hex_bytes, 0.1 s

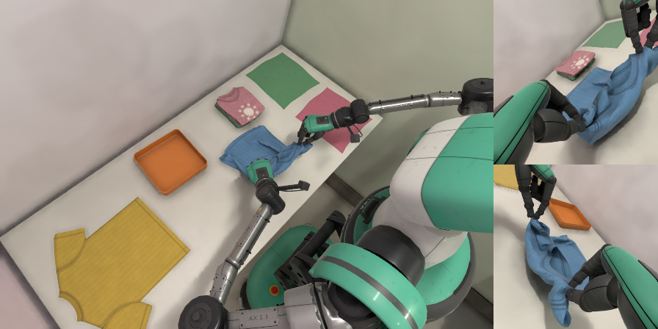R 288 875 557, -24 97 -11, -97 -23 7, 0, tips 14 39 125, 16 54 126, 6 45 63, -10 43 56, -22 42 51. L 143 878 424, 11 96 26, 27 22 -94, 0, tips 16 -44 125, 16 -57 126, 7 -45 63, -10 -43 56, -22 -42 51. Base. Camera 992, 9 88 46, 100 -10 0

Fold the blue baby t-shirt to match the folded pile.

8307A584580D8007FFFFF80080080080080080080080080080080080080080080081E8578457F58077FCFFF800800800800800800800800800800800800800800800800800800
